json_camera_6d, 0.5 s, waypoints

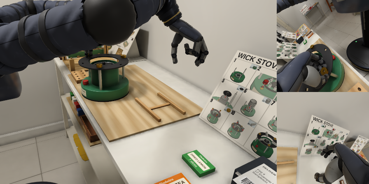R 158 -104 721, -2 90 44, 99 7 -11, 56, tips 15 11 124, 24 82 125, 6 82 126, -10 40 66, -21 39 60. L -242 -186 1057, -2 90 43, -31 -42 86, 17, tips 16 -31 124, 24 -63 125, 6 -64 124, -10 -43 56, -22 -42 51. Base. Camera 479, 2 -90 -43
{"right": {"position": [0.158, -0.104, 0.721], "rotation": [0.127, -0.439, 0.890, 0.992, 0.072, -0.106], "gripper": 0.056, "thumb": [0.015, 0.011, 0.124], "index": [0.024, 0.082, 0.125], "middle": [0.006, 0.082, 0.126], "ring": [-0.010, 0.040, 0.066], "little": [-0.021, 0.039, 0.060]}, "left": {"position": [-0.242, -0.186, 1.057], "rotation": [-0.951, 0.115, -0.285, -0.307, -0.416, 0.856], "gripper": 0.017, "thumb": [0.016, -0.031, 0.124], "index": [0.024, -0.063, 0.125], "middle": [0.006, -0.064, 0.124], "ring": [-0.010, -0.043, 0.056], "little": [-0.022, -0.042, 0.051]}, "base": [0.000, 0.000, 0.000]}

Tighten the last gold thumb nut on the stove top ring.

{"right": {"position": [0.158, -0.104, 0.721], "rotation": [0.127, -0.438, 0.890, 0.992, 0.073, -0.106], "gripper": 0.056, "thumb": [0.015, 0.011, 0.124], "index": [0.024, 0.082, 0.125], "middle": [0.006, 0.082, 0.125], "ring": [-0.010, 0.040, 0.066], "little": [-0.021, 0.039, 0.060]}, "left": {"position": [-0.242, -0.187, 1.056], "rotation": [-0.907, -0.209, 0.365, 0.419, -0.382, 0.824], "gripper": 0.003, "thumb": [0.015, -0.042, 0.120], "index": [0.023, -0.057, 0.123], "middle": [0.005, -0.057, 0.122], "ring": [-0.010, -0.043, 0.056], "little": [-0.021, -0.041, 0.051]}, "base": [0.001, 0.000, 0.000]}
